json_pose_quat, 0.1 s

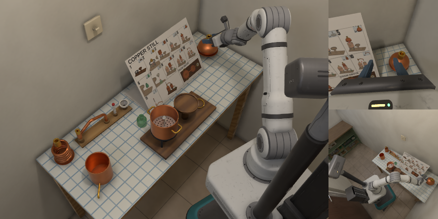R 734 -231 187, 80 10 -59, 12 -99 -1, 58. Base. Camera -214 616 1258, 51 -31 -80, -52 -85 0
{"arm": {"position": [0.734, -0.231, 0.187], "rotation": [0.030, -0.891, -0.052, -0.450], "gripper": 0.058}, "base": [0.000, 0.000, 0.000]}

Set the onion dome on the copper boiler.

{"arm": {"position": [0.767, -0.272, 0.168], "rotation": [0.011, -0.888, -0.018, -0.459]}}
